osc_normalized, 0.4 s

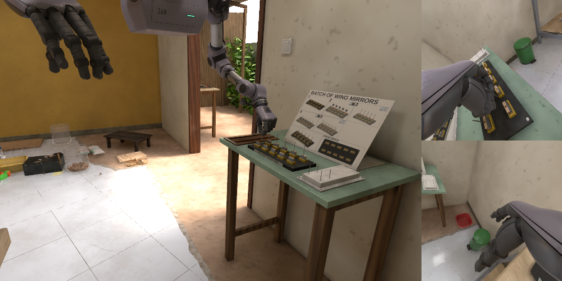R 454 -448 374, -8 16 -98, 93 37 -1, 96, tips 15 -12 123, 26 105 124, 5 106 125, -16 106 122, -40 102 103. L 239 347 60, 4 -5 -100, -93 36 -6, 0, tips 14 -41 108, 21 -52 109, 5 -45 63, -12 -43 56, -28 -40 51. Base. Camera 914 -556 384, -72 62 -30, 65 76 1

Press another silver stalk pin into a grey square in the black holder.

[0.000, 0.000, 0.000, 0.000, 0.000, 0.000, -1.00, 0.000, 0.000, 0.000, 0.000, 0.000, 0.000, 0.000, 0.000, 0.000, 0.000, 0.000, 0.000, 0.000, 0.000, 0.000, -0.098, 0.012, -0.067, 0.007, -0.007, 0.006, 1.00, 0.000, 0.000, 0.000, 0.000, 0.000, 0.000, 0.000, 0.000, 0.000, 0.000, 0.000, 0.000, 0.000, 0.000, 0.000, 0.000, 0.000, 0.000]
